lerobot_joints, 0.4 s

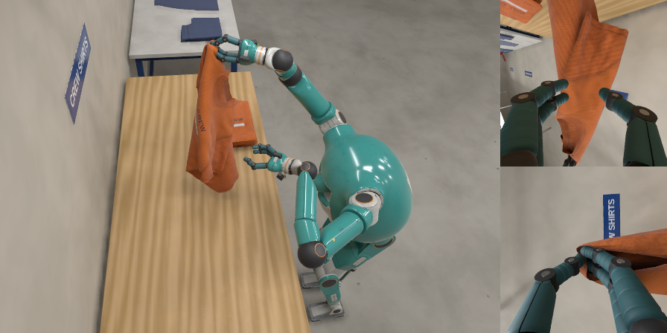R joints 160 44 -69 62 -146 93 51, 579 -145 1591, 92 -39 6, 5 -3 -100, 0, tips 0 -4 145, 12 4 147, -12 5 148. L joints 107 67 -44 141 -132 66 161, 459 -2 1205, 74 -64 -20, 66 76 1, 45, tips 0 32 145, 12 -30 147, -12 -30 147. Torso joints 411. Base. Camera 664 1175 2375, -12 -69 -72, -99 14 3
{"right_j1.pos": 159.8, "right_j2.pos": 43.7, "right_j3.pos": -68.6, "right_j4.pos": 62.1, "right_j5.pos": -146.2, "right_j6.pos": 92.8, "right_j7.pos": 51.2, "right_grip.pos": 0, "right_thumb_x.pos": 0.0, "right_thumb_y.pos": -3.8, "right_thumb_z.pos": 145.4, "right_index_x.pos": 11.5, "right_index_y.pos": 3.6, "right_index_z.pos": 146.9, "right_middle_x.pos": -11.5, "right_middle_y.pos": 5.1, "right_middle_z.pos": 147.8, "left_j1.pos": 107.0, "left_j2.pos": 67.4, "left_j3.pos": -44.0, "left_j4.pos": 141.1, "left_j5.pos": -132.4, "left_j6.pos": 66.2, "left_j7.pos": 160.6, "left_grip.pos": 36, "left_thumb_x.pos": 0.0, "left_thumb_y.pos": 31.7, "left_thumb_z.pos": 145.4, "left_index_x.pos": 11.5, "left_index_y.pos": -30.3, "left_index_z.pos": 146.7, "left_middle_x.pos": -11.5, "left_middle_y.pos": -30.1, "left_middle_z.pos": 146.6, "t1.pos": 410.9, "forward.pos": 0.0, "left.pos": 0.0, "turn_left.pos": 0.0}

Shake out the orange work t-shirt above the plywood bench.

{"right_j1.pos": 160.1, "right_j2.pos": 41.7, "right_j3.pos": -71.4, "right_j4.pos": 59.3, "right_j5.pos": -149.5, "right_j6.pos": 94.2, "right_j7.pos": 52.5, "right_grip.pos": 0, "right_thumb_x.pos": 0.0, "right_thumb_y.pos": 25.1, "right_thumb_z.pos": 125.9, "right_index_x.pos": 11.5, "right_index_y.pos": -20.4, "right_index_z.pos": 133.1, "right_middle_x.pos": -11.5, "right_middle_y.pos": -20.3, "right_middle_z.pos": 133.1, "left_j1.pos": 109.8, "left_j2.pos": 56.3, "left_j3.pos": -45.0, "left_j4.pos": 139.3, "left_j5.pos": -138.5, "left_j6.pos": 80.7, "left_j7.pos": 163.8, "left_grip.pos": 36, "left_thumb_x.pos": 0.0, "left_thumb_y.pos": 32.1, "left_thumb_z.pos": 145.4, "left_index_x.pos": 11.5, "left_index_y.pos": -30.2, "left_index_z.pos": 146.8, "left_middle_x.pos": -11.5, "left_middle_y.pos": -30.1, "left_middle_z.pos": 146.7, "t1.pos": 410.2, "forward.pos": 0.0, "left.pos": 0.1, "turn_left.pos": 0.0}
